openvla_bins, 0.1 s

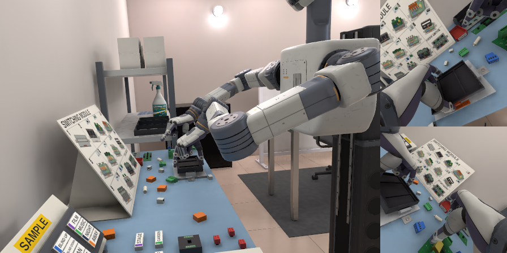R -69 66 1191, -29 95 -9, -75 -28 -60, 72, tips 15 -12 123, 16 105 124, 6 44 74, -10 40 66, -21 39 60. L -7 134 1036, 5 98 20, 99 -7 11, 58, tips 15 3 125, 16 -95 126, 6 -45 63, -10 -42 56, -22 -42 51. Base. Camera 351, -6 -98 -18

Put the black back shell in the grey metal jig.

128 128 128 128 128 128 190 128 128 128 128 128 128 128 128 128 128 128 128 128 128 128 128 129 128 128 128 128 114 128 128 128 128 128 128 128 128 128 128 128 128 128 128 128 128 128 128
